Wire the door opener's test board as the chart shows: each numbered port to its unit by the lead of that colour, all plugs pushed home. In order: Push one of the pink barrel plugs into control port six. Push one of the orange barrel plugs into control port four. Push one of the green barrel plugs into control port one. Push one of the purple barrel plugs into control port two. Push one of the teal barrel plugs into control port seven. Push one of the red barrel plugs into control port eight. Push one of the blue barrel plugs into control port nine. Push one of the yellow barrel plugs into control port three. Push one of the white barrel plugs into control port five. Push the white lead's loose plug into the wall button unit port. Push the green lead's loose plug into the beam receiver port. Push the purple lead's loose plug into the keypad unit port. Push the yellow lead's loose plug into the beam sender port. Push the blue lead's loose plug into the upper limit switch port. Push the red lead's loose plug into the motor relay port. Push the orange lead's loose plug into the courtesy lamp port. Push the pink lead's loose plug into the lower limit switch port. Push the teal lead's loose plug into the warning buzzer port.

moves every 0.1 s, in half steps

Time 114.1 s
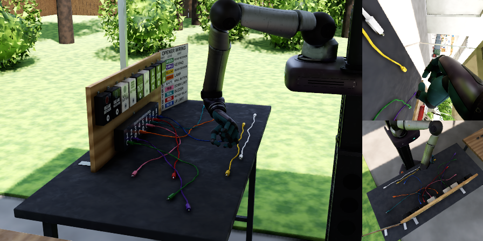C518 R533643609463563432587497450004t518533606i518561607m506544574r490540566l478539560e535532614

R534550430502458506500
R520562461501464504500
R509558484501474502500
R503538497501484502500
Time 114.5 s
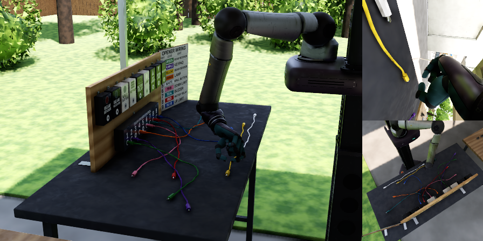C518 R538652599478563426596499471004t518533606i518561607m506544574r490540566l478539560e537539606

hold
R503504501
hold
hold
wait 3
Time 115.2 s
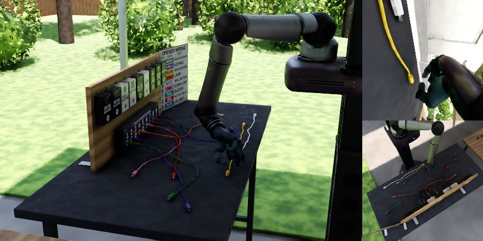C518 R538655599480563425596500474004t518533606i518561607m506544574r490540566l478539560e537541606

R501498504
hold
hold
hold
R503512501500502500500t500495501i500504500
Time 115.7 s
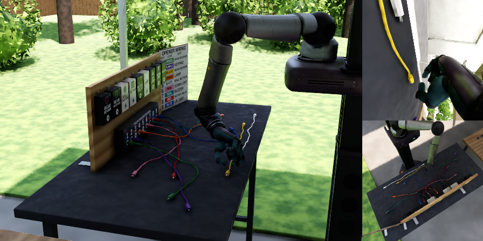C518 R538655599480563425596500474005t518533606i518561607m506544574r490540566l478539560e537541606

R504526500498504501500
R504532500
R503532503t500499500
R501528502
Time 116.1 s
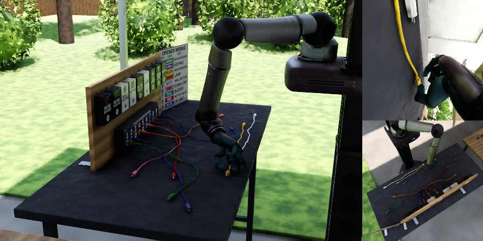C518 R538660599478563425596500472011t518528607i518565607m506544574r490540566l478539560e536546608

R503526501
hold
hold
hold
Rt501505500i500496500
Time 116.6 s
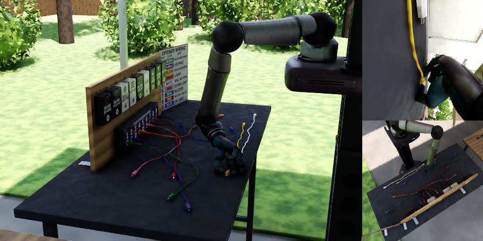C518 R538663599478563425596500472011t517529606i518565607m506544574r490540566l478539560e536549609

hold
Ri500495500
Ri501495500
hold
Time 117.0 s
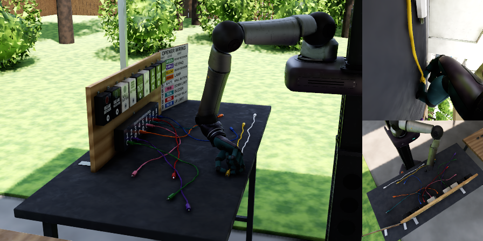C518 R538663599478563425596500472004t517533606i518560608m506543574r490540566l478539560e536549608

R503502501t500502500i500495500
Rt500502500i500495500
Rt500499500i500499500
Rt501505497i501494497m500500499r500500499l501501499
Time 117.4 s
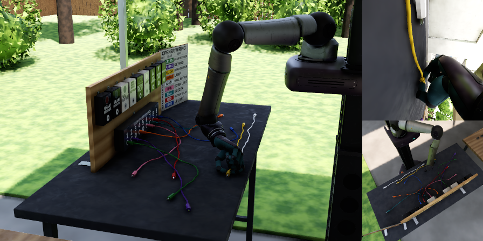C518 R538663599478563425596500472003t517534606i518559608m506543574r490540566l478539559e536549608

R501502502t502512493i502488493m501500497r500500497l501500497
Rt503517491i504484490l501501497
Rt502515491m500500497r500500497
Rt503517491i504483490m500500497r500500497l501501498
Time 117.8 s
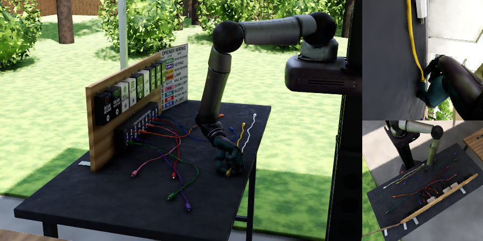C518 R538663599478563425596500472001t517535605i518559607m506544570r490540563l479540556e536549608

Rm500500497l500500498
Rm500500497r500500497l500500498
Rm500500497r500501497l500500498
R501500502500502500500
R501484502501506502500i504482489m500500497r500501497l500501498e502486493
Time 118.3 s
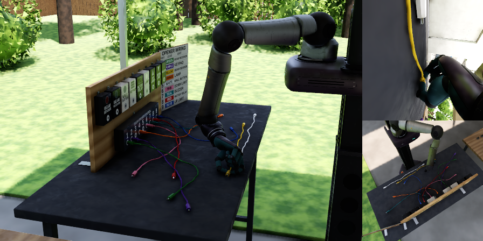C518 R538663599478563425596500472001t517535606i518558608m507544566r490541559l479540553e536549608

R501468504501512502500
R497456510501518502500t502515491i504484490m500501498r500501498l500501498
R487454518500524500500t500511494i502488493m500501498
R473454531500532500500t500507496i502492495r500501499l500501499
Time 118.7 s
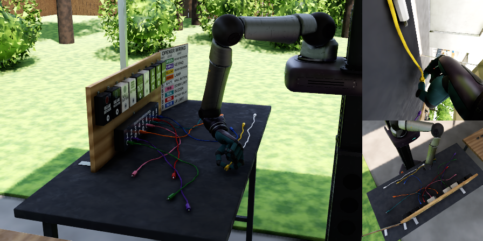C518 R537657601471563428593501463001t518535606i518558608m507544563r490542557l478541551e536543609

R462452542501540502500m500501499r500501499
R454452549501544502500
R451454552501546502500r500501499
R446460556503546501500
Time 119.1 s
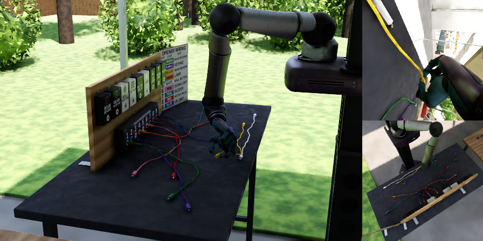C518 R529649609453563438581501441002t518535606i519558608m507545562r490543556l478542551e534535616

R443468559503548501500e492470541
R438478563503548501500
R435486567501548502500
R430496571503546501500
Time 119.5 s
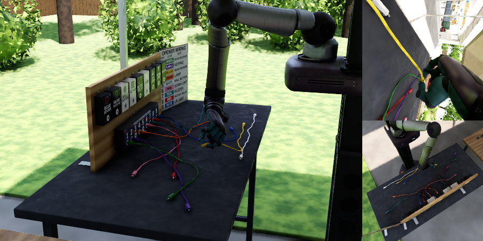C518 R517645620438564455560503420002t518535606i519558608m507545562r490543555l478542551e532530624

R425502573503546501500
R423506575503546501500
R423506573503548501500t500508496i501491495m500500501
R423508575503548501500t501510495i502489494
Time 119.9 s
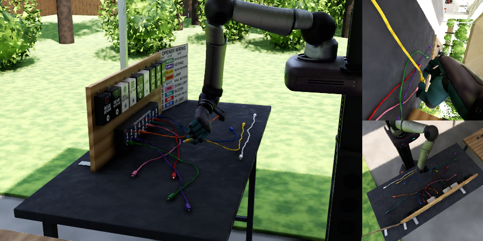C518 R503646634428564475536504407002t518535606i519558608m507545562r490543555l478542551e531530633

R423506573503548501500t501512493i502488492
R422508576502546499500t502514493i502486491e496506529
R421506574502546499500t502515492i500485490
R421508574502546499500t502517490i501484488
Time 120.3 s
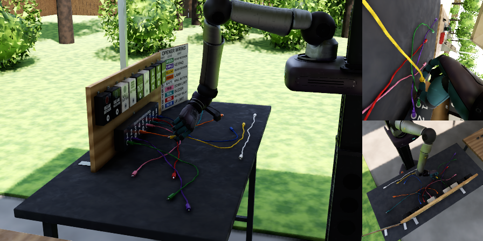C518 R489647648424565497509505401002t517535606i518557608m507545563r490543555l478542551e530531639

R422508572503546501500
R425510562503540501500
R427512551503530501500
R433514538502522499500
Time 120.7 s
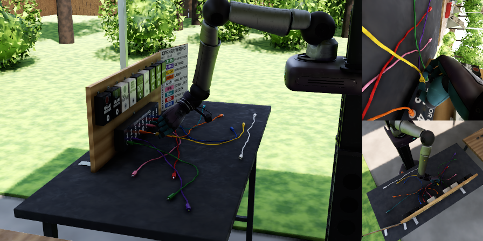C518 R475649660426565516484506401002t517535606i518557608m507545563r490543555l478542551e530532643

R435516526502514499500
R441516520500510500500
R450514514500506500500
R467508510
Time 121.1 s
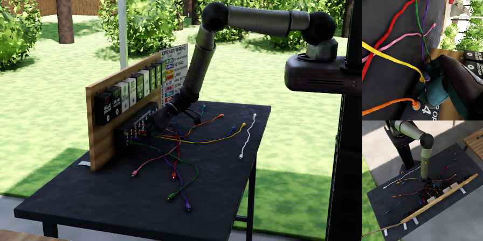C518 R464652664427565521477506403002t517535606i518557608m507545563r490543555l478542551e529537645

Rt502516491i503485490
Rt501511494i502489493m500500499
Rt501507496i502492495
Ri502492495
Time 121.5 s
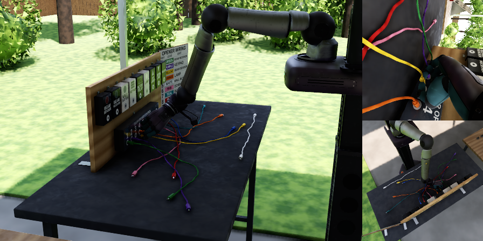C518 R462653664427565522477507403002t517534606i518557608m507545562r490543555l478542551e529538645

R501498502
R493498505
R486498507
R484498508
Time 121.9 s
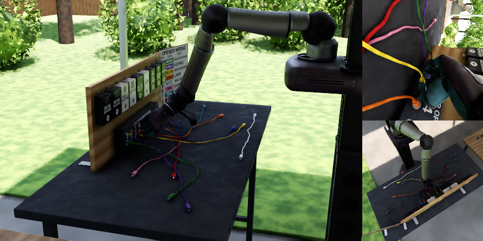C518 R461653665427565522477507403002t518534606i519557608m507545562r490543555l478542551e529538646

R487498505
R491498503
R491498503
R493498505
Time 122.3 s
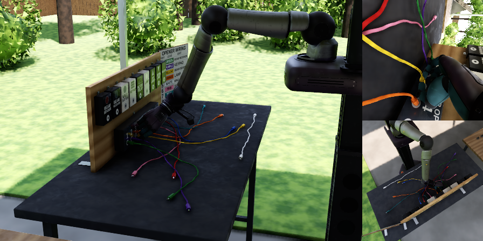C518 R458653666427565522477507403002t518534606i519557608m507545562r490543555l478542551e529539646

R492498503
R492498503t500510495i501491494m500500501
R491498503t501512494i502489493
R489498504t501514493i503488492
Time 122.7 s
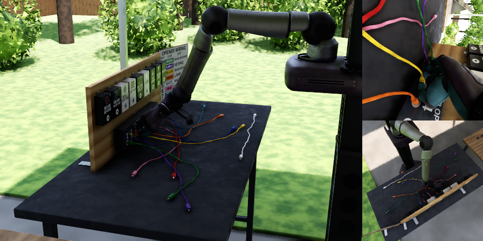C518 R458653666427565522477507403002t519534606i520557607m507545563r490543555l478542551e529540647

R489498504t501515492i502486492
R488498502t501517491i501485490
R487496505t501518490i504484490
R485498506
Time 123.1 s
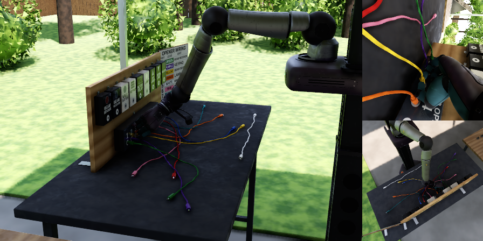C518 R457653666427565522477507403002t519534606i519557607m507545563r490543555l478542551e529540647

R482498504t500518490i503484490
R482498504
hold
hold
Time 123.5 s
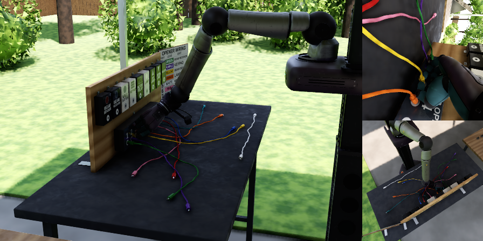C518 R456652666427565521477507403002t520534606i519557607m507545563r490543555l478542551e529541647

hold
R489498504
hold
hold
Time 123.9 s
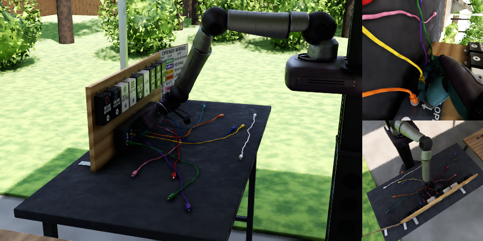C518 R455652667427565521477506403002t520534606i519557607m507545563r490543555l478542551e529541647

hold
hold
hold
R498498501t499509496i501491496
R501498502t500500499i500499500
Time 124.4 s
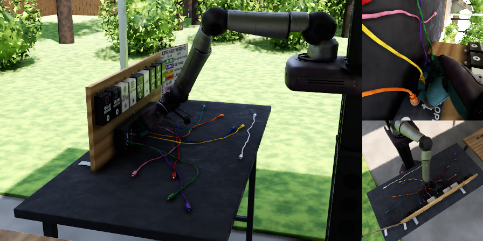C518 R455652667427565521477506403002t520534606i519557607m507545563r490543555l478542551e529541647

R503498501t500498500i500502500
hold
hold
R504496500
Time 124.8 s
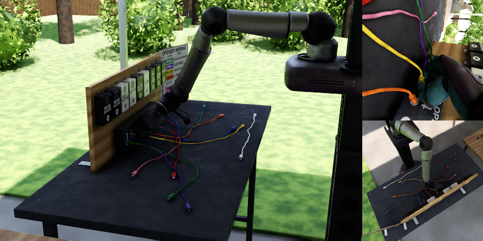C518 R455652667427565522477507403004t520533606i519558607m507545563r490543555l478542551e529540647

R512484498
R523470498t500499500
R541456502500504500500i500501500m500500501r500500501l500500501
R560452512500508500500t499500500m500499505r500498504l500498504
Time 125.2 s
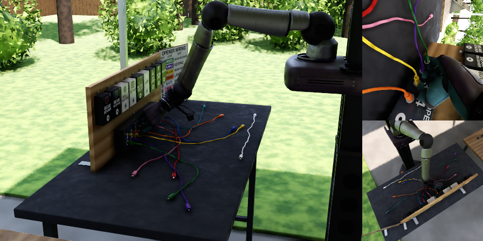C518 R459647667428565523476507403005t519532606i518560607m507545563r490543556l478542551e529535646

R581464534500520500500i500502501m500498507r500497505l500499503e509448495
R594478559499528503500t498500501m500498508r500498506l501499504e507462508
R602488575499536503500m500500506e506474517
R603490583499538503500t499500500l501498504
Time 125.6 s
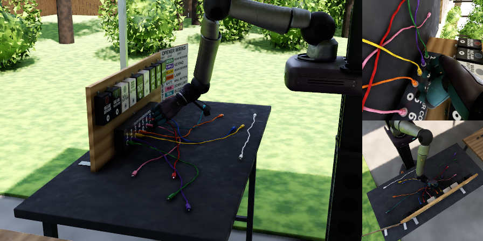C518 R476643676432565534460506409005t518532607i519561608m507543573r490540562l478540556e531528647

R603490583498538501500m500500502r500500502
R603492583500536500500r500500502l500499503
R603494581500536500500r500500502
R601496582501536502500r500500502
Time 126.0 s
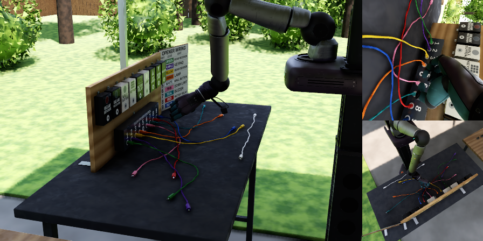C518 R494642691441565548440505420005t518533606i519561608m507543574r490540565l478539559e532525653

R601498582499536503500
R602500584499534503500
R603500583501532502500
R603500583501532502500
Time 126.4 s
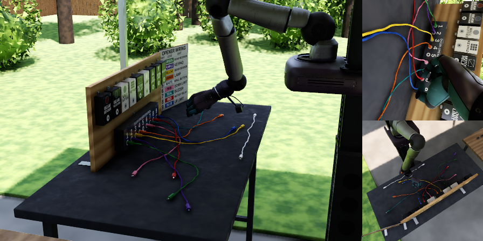C518 R512642706451564559425504434005t518533606i519561608m507543574r490540566l478539559e533527662

R603500581501532502500
R601500582501534502500
R601500582500534500500
R602500584500534500500
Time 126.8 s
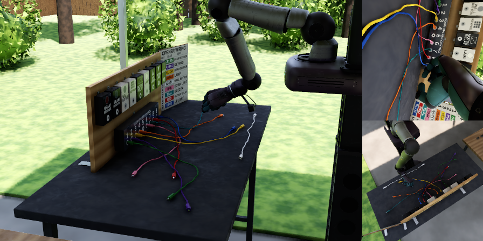C518 R530642721463564568413504450005t518533606i519561608m507543574r490540566l478539559e535530674

R602500584501532502500
R603500583501534502500
R603500581501534502500
R601500582501534502500
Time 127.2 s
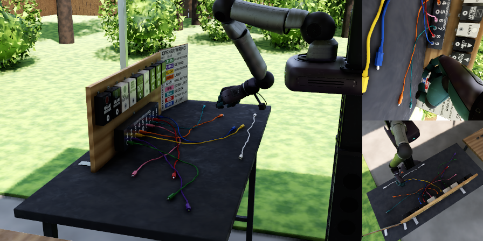C518 R548642735477564574405503468005t518533606i519561608m507543574r490540566l478539559e541533686

R601498582501532502500
R602500584501532502500
R602500584501532502500
R602500584501534502500
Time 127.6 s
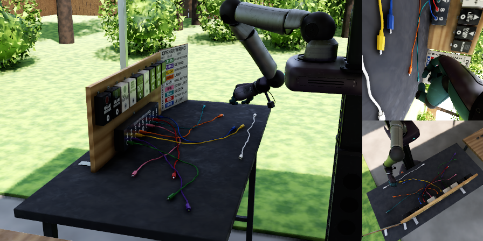C518 R566642750491563577401501487005t518533606i519561608m507543574r490540566l478539559e548536698

R599504583501534502500
R598510579501536502500
R579532564503538501500
R558552547503540501500
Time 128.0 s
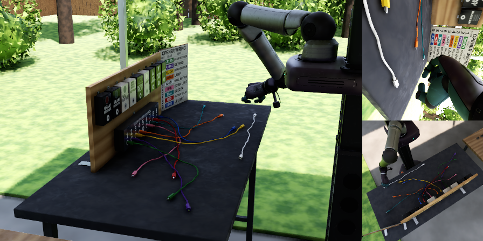C518 R583646764507563577400500509005t518533606i519561608m507543574r490540566l478539559e556539707

R531562525500536500500e508546510
R514556510500528500500e498538501
R502538499500516500500
hold
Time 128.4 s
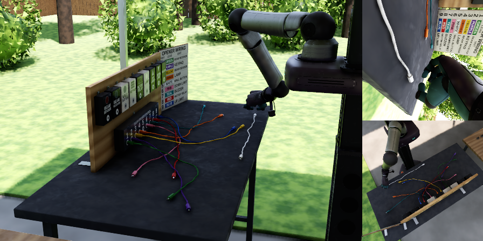C518 R586655766519563575403500524005t518533606i519561608m507543574r490540566l478539559e558546709

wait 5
R501498497
hold
hold
R501512497t500496501i499504500
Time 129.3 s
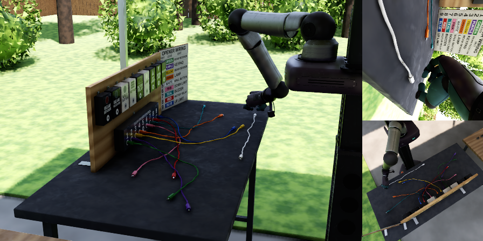C518 R586655766519563575403500525005t518532606i518561608m507543574r490540566l478539559e557546709

R501524497
R501532497t500497500
R501532497
R501528497
